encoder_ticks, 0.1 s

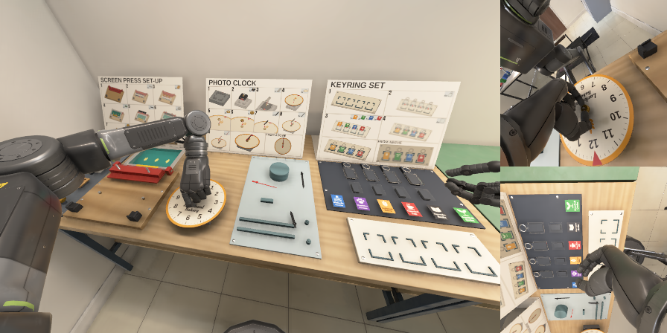R joints 95 79 -61 100 -76 93 -26, 498 -379 973, 56 67 -50, -32 -38 -87, 10, tips 15 35 124, 23 59 125, 6 59 125, -10 41 66, -22 39 60. L joints 107 42 -101 84 127 -108 -126, 447 237 842, -3 -2 -100, 99 15 -3, 5, tips 18 -33 106, 18 -60 108, 7 -45 63, -10 -43 56, -22 -42 51. Torso joints 169. Base. Head 10 32. Camera 175 15 1254, 72 15 -68, 17 -99 -3
3130,2944,1355,3186,1181,3103,1750,10,15,35,124,23,59,125,6,59,125,-10,41,66,-22,39,60,3267,2524,900,3007,3488,820,610,5,18,-33,106,18,-60,108,7,-45,63,-10,-43,56,-22,-42,51,169,0,0,2048,2161,2412

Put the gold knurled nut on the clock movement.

3129,2944,1354,3186,1182,3103,1750,9,15,35,124,23,59,125,6,59,125,-10,40,66,-21,39,60,3336,2462,792,3029,3453,793,408,0,17,-40,102,20,-49,102,7,-44,63,-11,-42,56,-22,-42,51,169,0,0,2048,2160,2412
